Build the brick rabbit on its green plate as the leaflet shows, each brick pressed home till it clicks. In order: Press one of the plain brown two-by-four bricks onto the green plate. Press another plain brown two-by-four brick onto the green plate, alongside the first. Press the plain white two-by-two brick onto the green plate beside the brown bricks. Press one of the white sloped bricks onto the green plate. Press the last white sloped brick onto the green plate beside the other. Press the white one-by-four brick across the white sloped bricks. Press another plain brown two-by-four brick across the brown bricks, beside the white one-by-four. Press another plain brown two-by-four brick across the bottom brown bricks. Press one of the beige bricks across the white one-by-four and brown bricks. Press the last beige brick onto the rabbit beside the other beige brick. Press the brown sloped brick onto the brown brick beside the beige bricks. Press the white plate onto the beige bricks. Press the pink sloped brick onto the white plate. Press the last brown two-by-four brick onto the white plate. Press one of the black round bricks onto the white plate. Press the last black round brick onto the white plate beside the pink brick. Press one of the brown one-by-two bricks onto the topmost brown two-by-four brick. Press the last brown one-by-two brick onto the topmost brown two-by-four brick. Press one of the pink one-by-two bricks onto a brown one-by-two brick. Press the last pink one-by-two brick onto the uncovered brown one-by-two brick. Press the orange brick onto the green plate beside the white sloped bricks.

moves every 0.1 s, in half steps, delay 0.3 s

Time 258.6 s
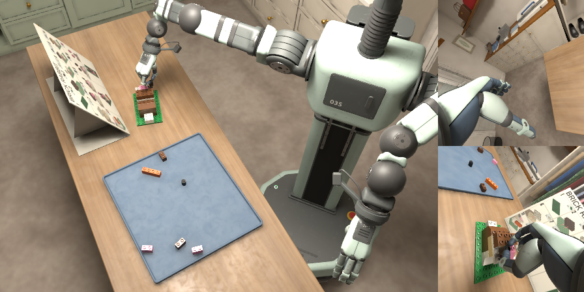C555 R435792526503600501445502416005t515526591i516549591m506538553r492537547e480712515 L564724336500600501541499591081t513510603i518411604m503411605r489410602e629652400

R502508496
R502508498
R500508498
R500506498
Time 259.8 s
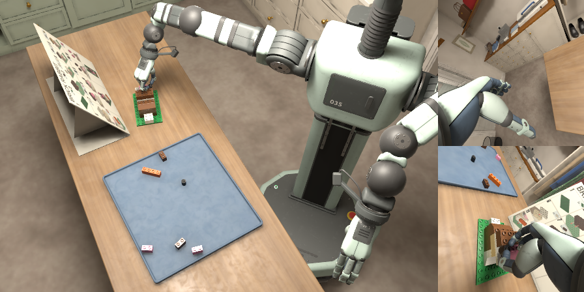C555 R433797525505600504446506416005t515525591i516549591m506538553r492537547e480715515 L564724336500600501541499591081t513510603i518411604m503411605r489410602e629652400

Rt500498500i500502500
Rt500497500i500504501
Rt500499500
Ri500504501
hold
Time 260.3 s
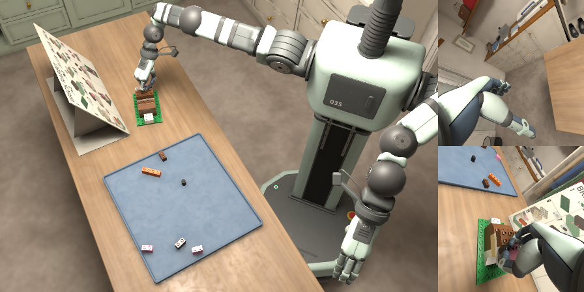C555 R433797525505600504446506416007t515524591i516550591m506538553r492537547e480715515 L564724336500600501541499591081t513510603i518411604m503411605r489410602e629652400

R502496500
R502492500
R502488500i499502501
R504486500t500501500i499501500m500499503r500499503
R504488502m500499506r500498505
Rm500498506r500498505
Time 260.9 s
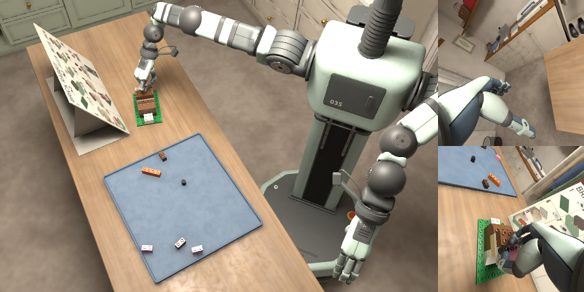C555 R433796525505600504446506416010t515523591i516554592m506538553r492537547e480714515 L564724336500600501541499591081t513510603i518411604m503411605r489410602e629652400

Rt500501499m500500505r500498505
Rm500500504r500499504
hold
Rt500502500i500497500r500500502
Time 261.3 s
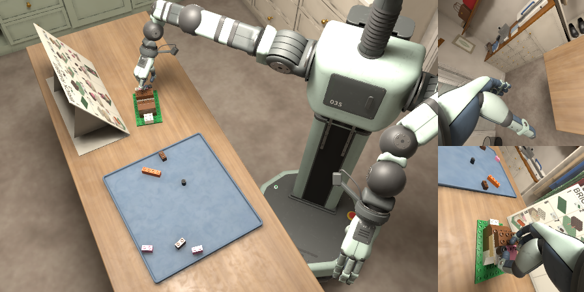C555 R433794525505600504446506416009t515524591i515555592m506536558r492535551e480713515 L564724336500600501541499591081t513510603i518411604m503411605r489410602e629652400

Rt500504500i500495500
hold
Rt500503500i501495500
Rt500502500i501495500
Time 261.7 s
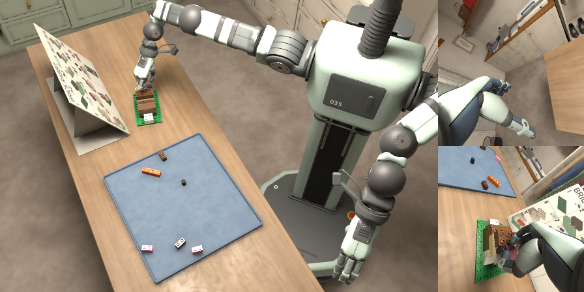C555 R433794526505600504446506416008t515525590i515554592m506536562r492534555e480713515 L564724336500600501541499591081t513510603i518411604m503411605r489410602e629652400

Ri501495500
Rt500503500i500495500
Rt500503500i500496500
Rt500504500
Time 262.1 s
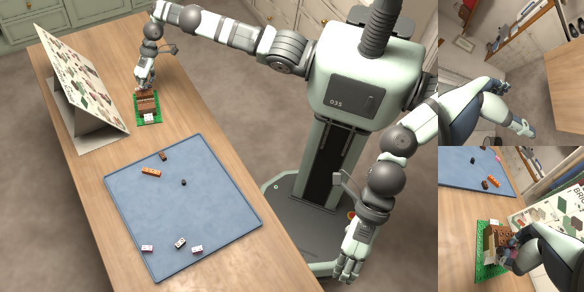C555 R433794526505600504446506416001t515528591i516548592m506536562r492534556e480713515 L564724336500600501541499591081t513510603i518411604m503411605r489410602e629652400

Rt500504500
Rt500504500
Rt500505500
Rt500502498i501496498r500500499
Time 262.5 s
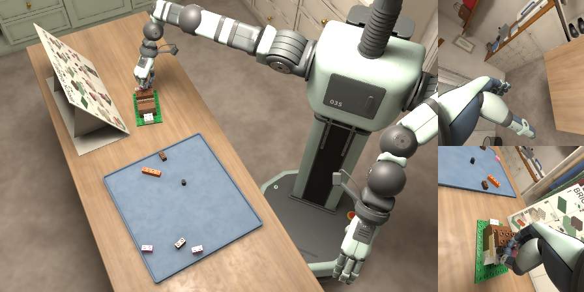C555 R433794525505600504446506416000t515531591i516543592m506536562r492534556e480713515 L564724336500600501541499591081t513510603i518411604m503411605r489410602e629652400

Rt500502498m500500498r500500498
Rr500500497
Rm500500497
Rr500500498
R504498498m500500498r500501498
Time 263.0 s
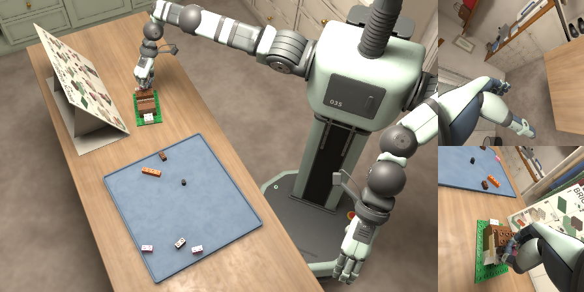C555 R433794526505600504446506416000t514534591i516543592m506536562r492534555e480713515 L564724336500600501541499591081t513510603i518411604m503411605r489410602e629652400

hold
hold
hold
R504498500498500504500i500498498
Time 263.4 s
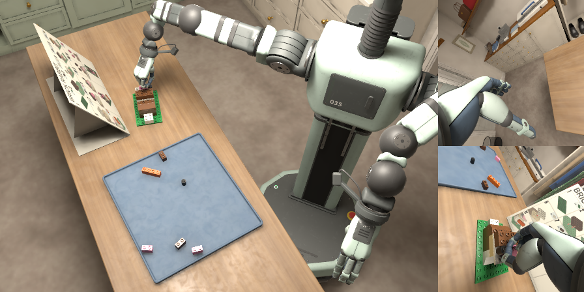C555 R433794525505600504446506416000t514533590i516542592m506536559r492534552e480713514 L564724336500600501541499591081t513510603i518411604m503411605r489410602e629652400

R506500502496500506500t500502499
R508500502494500506500
R508502504494500506500
R506506502
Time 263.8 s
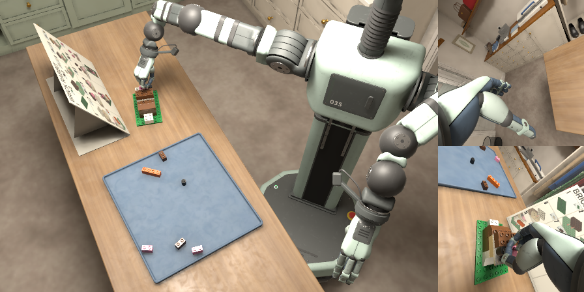C555 R433794525504600503446504416000t514533590i516542592m506536558r492535551e480713514 L564724336500600501541499591081t513510603i518411604m503411605r489410602e629652400

R504512502
R502514502i501498499
R504514502t501505497i501495497
R504512502t502513492i503488492m500501499
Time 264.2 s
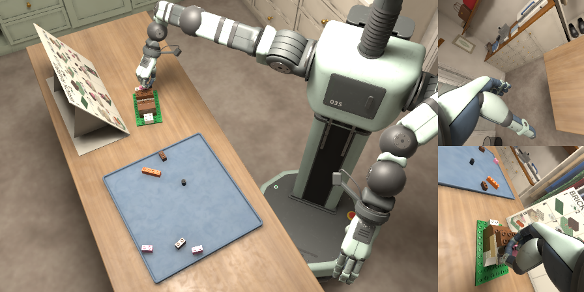C555 R434796526501600500446500416000t514533590i516542591m506536558r492535551e481715515 L564724337500600501541499591081t513510603i518411604m503411605r489410602e629652400

Rt504519487i504483486m500501498r500500498
Rt504520487i504482486m500500497
R504508504
Rm500500498r500501498
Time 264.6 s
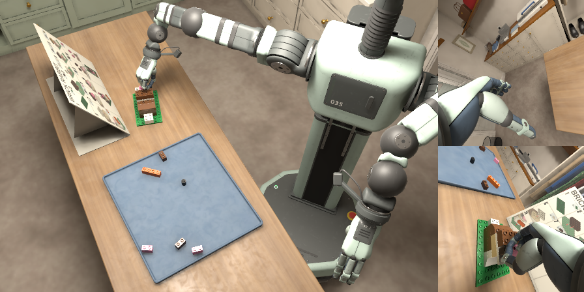C555 R434797525500600500446500416000t514534589i516542590m506537557r492535551e481717516 L565724336500600501541499591081t513510603i518411604m503411605r489410602e629652400

Rm500501498
Rt504519487i504483486
R504504502t502513492i502489492m500500501r500499501
R504498500t501500498i500503498m500499506r500499504
R506488496t500490501i498513501m499499507r500499505
R510476490500502502500t500489501i498514501m499499506r500499505
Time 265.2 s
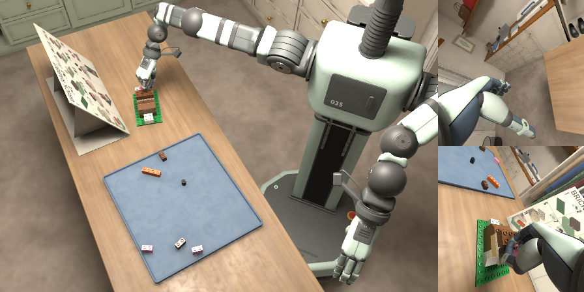C555 R434797525500600499446500416000t514534590i516542590m506538554r492536548e481717516 L565724336500600501541499591081t513510603i518411604m503411605r489410602e628652400

R520476474500510502500m500500504r500499504e484446462
R532484456500516500500
R537494444500520500500
R543498430500528500500t500499500
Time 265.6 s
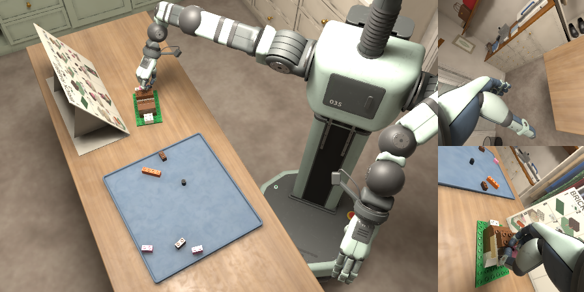C555 R434795525500600500445500416003t514528590i515551591m505536560r492534553e480713514 L564724337501600501541499591081t513510603i518411604m503411605r489410602e629652400

R553504419500534500500e493438430
R561506407500540498500
R565510395500544498500
R565510385500548498500
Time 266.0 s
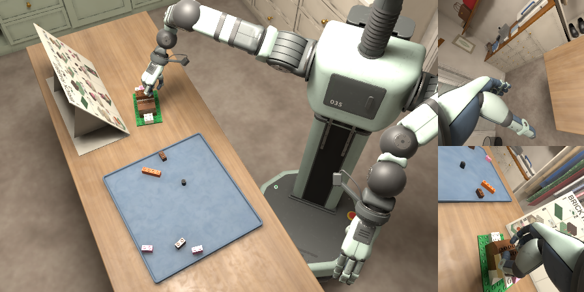C555 R441794513499600500434499425010t514524590i515556591m506536562r492533555e477699503 L564724336500600501541499591081t513510603i518411604m503411605r489410602e629652400

R561510381502548498500
R551510389502544498500
R539508404500538500500
R529506414500534500500
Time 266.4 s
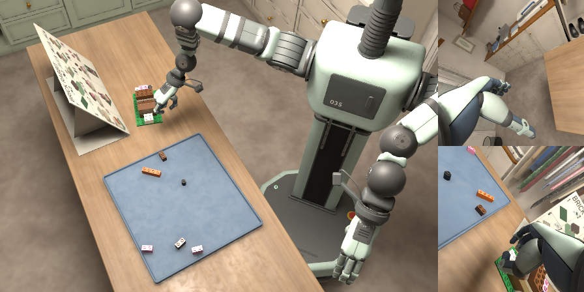C555 R453796492500600499414500449010t514523590i515556591m506536562r492533555e478688489 L564724336500600501541499591081t513510603i518411604m503411605r489410602e629652400

R523506418500532500500
R519506420500532500500
R515504420500530502500
R513506414502532502500
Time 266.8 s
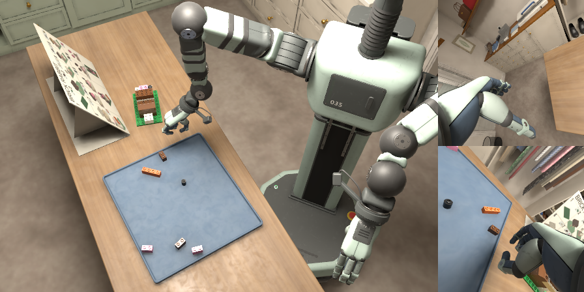C555 R462798470500600500403500476010t514523590i515556591m506536562r492533555e480682474 L564724336501600501541499591081t513510603i518411604m503411605r489410602e629652400

R513512402502538500500
R515518402500540502500
R515522416500534502500
R511526442500524502500
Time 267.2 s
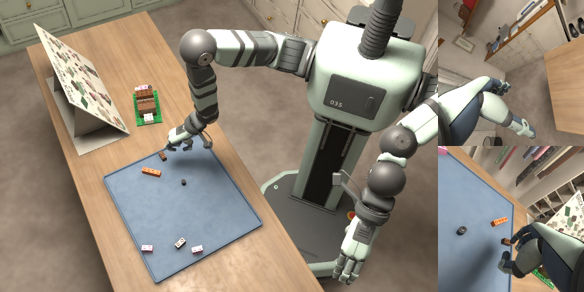C555 R466800453500600500400500497010t514523590i515556591m506536562r492533555e488684449 L564724336501600501541499591081t513510603i518411604m503411605r489410602e629652401

R506526472498512500500
R502520492498504500500
R500510500
hold
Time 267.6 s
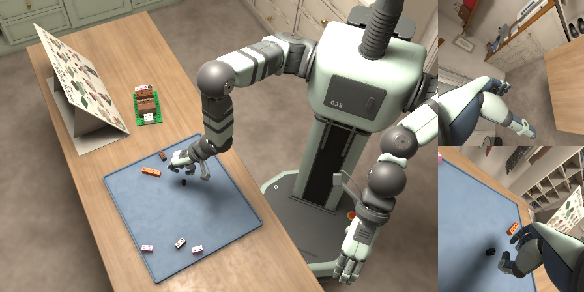C555 R469805435500600500402500521010t514523590i515556591m506536562r492533555e497691432 L565724336500600501541499591081t513510603i518411604m503411605r489410602e629652401

R502498502500500500500
hold
hold
hold
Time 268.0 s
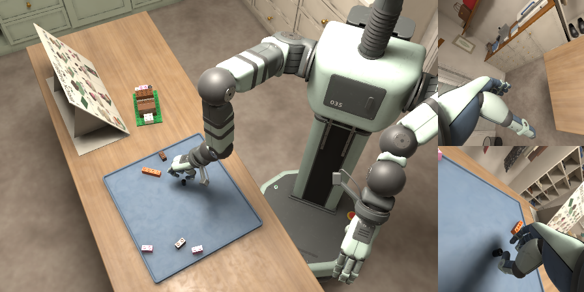C555 R469808433500600500403500523010t514523590i515556591m506536562r492533555e497694430 L564724337500600501541499591081t513510603i518411604m503411605r489410602e629652401

hold
hold
R502498500
hold
hold
R500498502
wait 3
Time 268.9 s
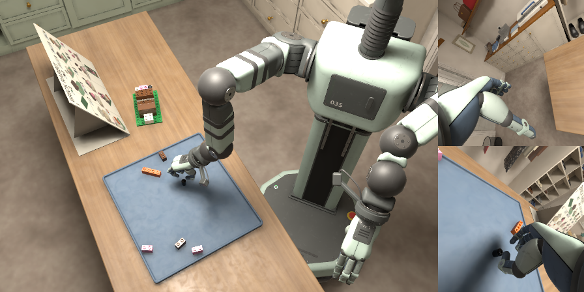C555 R469808433500600500403500523010t514523590i515556591m506536562r492533555e497693430 L564724336500600501541499591081t513510603i518411604m503411605r489410602e629652401

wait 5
R504498502
hold
hold
hold
hold
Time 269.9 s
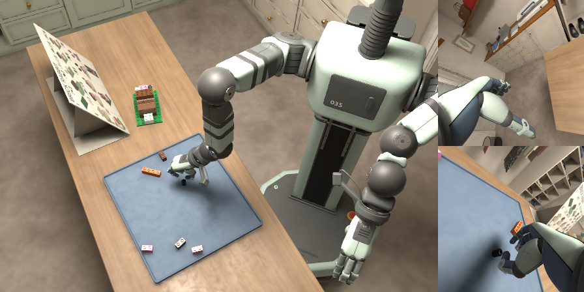C555 R469808434500600500403500523010t514523590i515556591m506536562r492533555e497693431 L564724336500600501541499591081t513510603i518411604m503411605r489410602e629652401

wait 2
R502506502
R502516502
R502526502
R502530502
R502526502
R502516502
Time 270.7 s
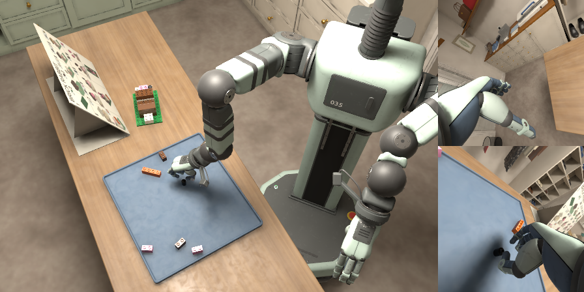C555 R469810434500600500403500523010t514523590i515556591m506536562r492533555e497695430 L564724336500600501541499591081t513510603i518411604m503411605r489410602e629652401

R504506502
hold
R502498502
hold
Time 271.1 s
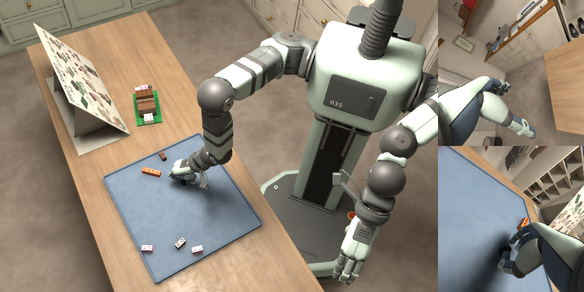C555 R469815434500600500403500523010t514523590i515556591m506536562r492533555e497700429 L564724336500600501541499591081t513510603i518411604m503411605r489410602e629652401

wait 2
Rt500503500i500497500
Rt500505500i500495500
hold
Ri500495500
Rt500497500i500495500
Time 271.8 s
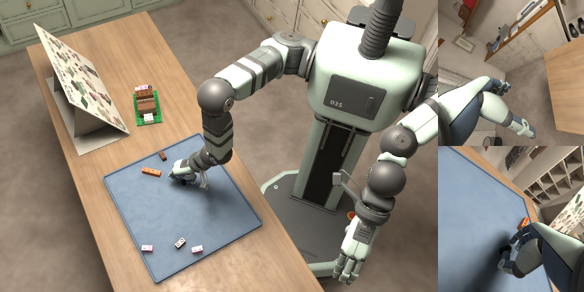C555 R469815434500600500403500523010t514524590i515556591m506536562r492533555e497701429 L564724336500600501541499591081t513510603i518411604m503411605r489410602e629652401

Rt500498500i500499500
Rt500501498i500498498m500500499r500500499
Rm500500497r500500498
Rt501504499i501496499r500500497
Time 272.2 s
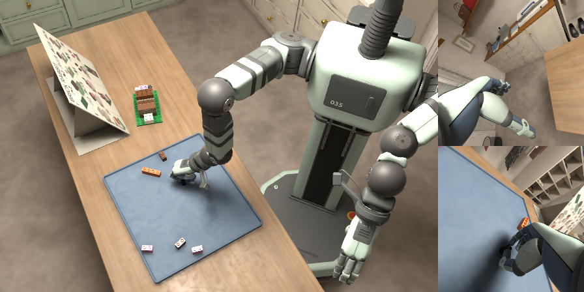C555 R469815434500600500403500523004t514526591i515551592m506536562r492533555e497701429 L564724336500600501541499591081t513510603i518411604m503411605r489410602e629652401

Rt501504499i501496499m500500497
Rt500502500i500497500m500500497r500500498
Rt500502499i500498499r500501498
Rm500500498
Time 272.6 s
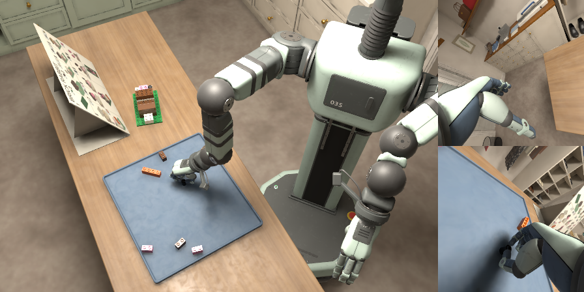C555 R469815434500600500403500523004t514526590i515550591m506536560r492533553e497701429 L564724336500600501541499591081t513510603i518411604m503411605r489410602e629652401

R502492500
R502480500
R492464512500502500500
R478452534500504500500
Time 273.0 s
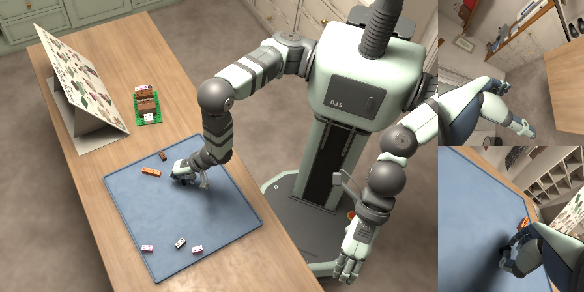C555 R469815434500600500403500523005t514526590i515550591m506537557r492534551e497701429 L564724336500600501541499591081t513510603i518411604m503411605r489410602e629652401

R459452558500508500500
R441458579500510500500
R431464593500512500500
R427470597500512500500
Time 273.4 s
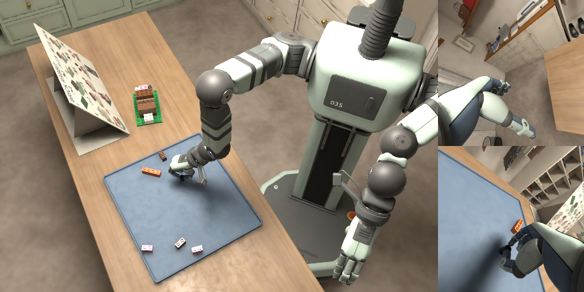C555 R467809437500600500403500524005t514526590i515550591m506537557r492534551e495694432 L565724336500600501541499591081t513510603i518411604m503411605r489410602e629652401

R429474599500512500500
R433474601500512500500
R439472605500512502500
R443472607500512502500
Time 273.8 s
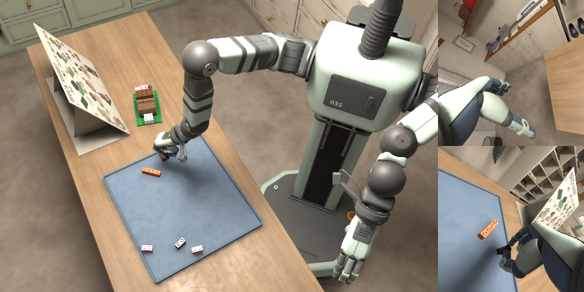C555 R452801454500600500405500532004t514526590i515550591m506537557r492534551e487686448 L564724337500600501541499591081t513510603i518411604m503411605r489410602e629652401

R449472609500512500500
R453472613500514500500
R457474616500514500500
R463474618500512500500
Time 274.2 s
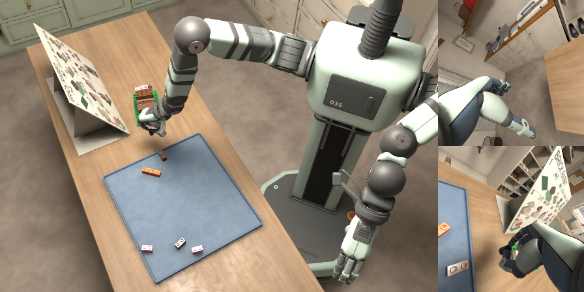C555 R438796476500600500408500540004t514526590i515550591m506537557r492534551e482682465 L564724336500600501541499591081t513510603i518411604m503411605r489410602e629652401

R467476614500512502500
R471480608500512502500
R475488596502510500500
R479500580502506500500
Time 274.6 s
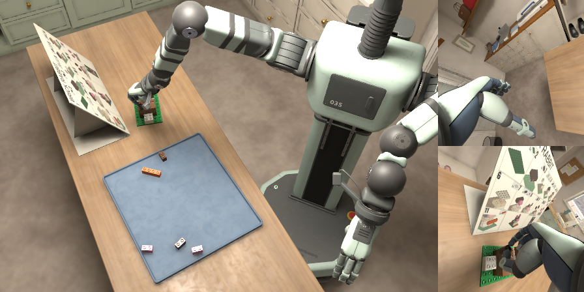C555 R428790500501600499412501548004t514526590i515550591m506537557r492534551e481681477 L564724336500600501541499591081t513510603i518411604m503411605r489410602e629652400

R487510556500504502500
R494518528
R500514510500502500500
R502506502
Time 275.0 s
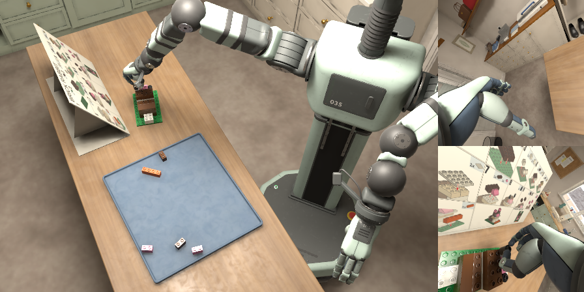C555 R422788520500600500416500554004t514526590i515550591m506537557r492534551e479685485 L564724337500600501541499591081t513510603i518411604m503411605r489410602e629652400

hold
hold
hold
hold
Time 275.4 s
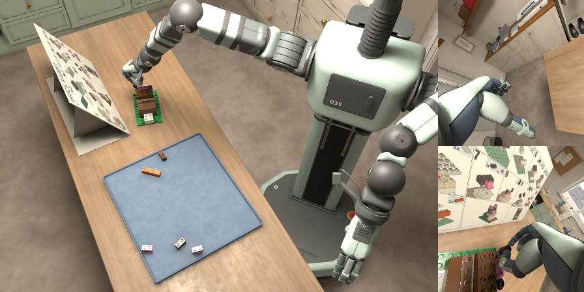C555 R420791524500600500417500555004t514526590i515550591m506537557r492534551e478688488 L564724336500600501541499591081t513510603i518411604m503411605r489410602e629652400

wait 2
R504498500
R504502500
R504506498498498502500
R506510498
R506510498498498502500
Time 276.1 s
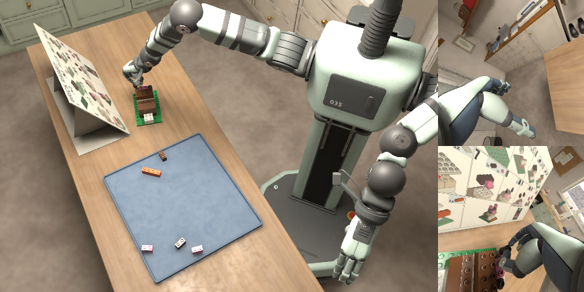C555 R421791524500600500417500555004t514526590i515550591m506537557r492534551e478688488 L564724336500600501541499591081t513510603i518411604m503411605r489410602e629652400

R506510498
R506508498500500502500
R508508498
R508510500
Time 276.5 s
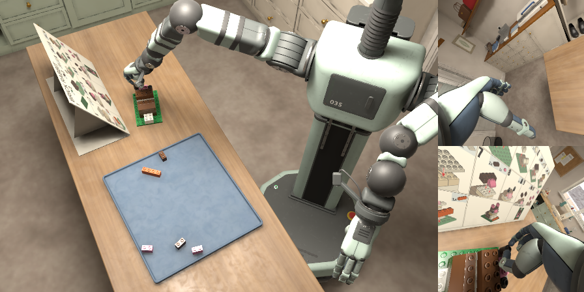C555 R421794523499600499416500554004t514526590i515550591m506537557r492534551e477689489 L564724336500600501541499591081t513510603i518411604m503411605r489410602e629652400

R506510500
R504506500
hold
hold
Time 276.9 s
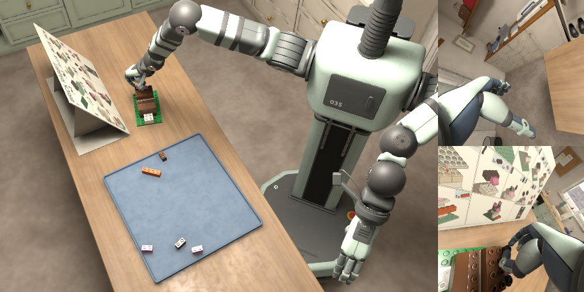C555 R422796523498600499416499554004t514526590i515550591m506537557r492534551e477690489 L564724336500600501541499591081t513510603i518411604m503411605r489410602e629652400

hold
Rt500501500i500499500
R502498500t500499500i500501500
hold
Rt500498500i500502500
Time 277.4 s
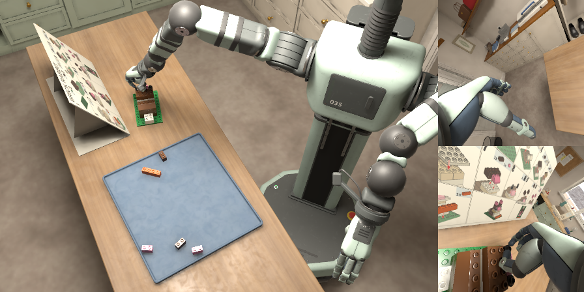C555 R422797523499600499416499554004t514526590i515550591m506537557r492534551e477691489 L564724336500600501541499591081t513510603i518411604m503411605r489410602e629652400

Rt500498500i500504500m500500502r500500501
Rt500499500m500500504r500499503
Rm500500504r500499504
Rm500500504
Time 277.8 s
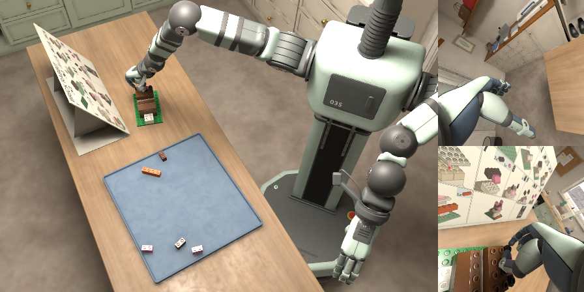C555 R422797522499600499416499554006t514525590i515551591m506537557r492534551e477691489 L564724336500600501541499591081t513510603i518411604m503411605r489410602e629652400

R502492502r500500502
R502488500e504490504
R502486500i499500500
R504488500r500500501
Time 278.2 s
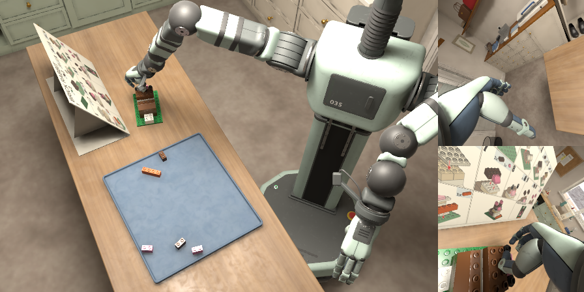C555 R422797522499600499416499554008t514524590i515554591m506536561r492533554e477691489 L564724336500600501541499591081t513510603i518411604m503411605r489410602e629652400

hold
hold
hold
R502498502t500502500i500498500
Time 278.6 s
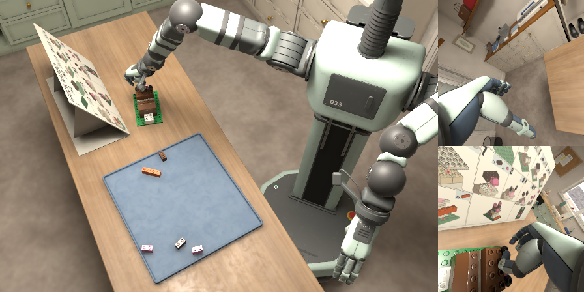C555 R422795522498600499416499554008t514524590i515554591m506536562r492534555e477689490 L564724336500600501541499591081t513510603i518411604m503411605r489410602e629652400

Rt500504500i500495500
hold
Rt500503500i500495500
Rt500502500i500495500
Ri500495500
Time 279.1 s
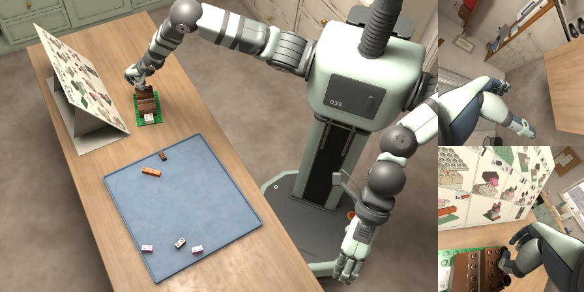C555 R422795522499600499416499554006t514525590i515553591m506536562r492534556e477689490 L564724336500600501541499591081t513510603i518411604m503411605r489410602e629652400

Rt500502500i500495500
Rt500503500i500495499
Rt500504500
Rt500504500
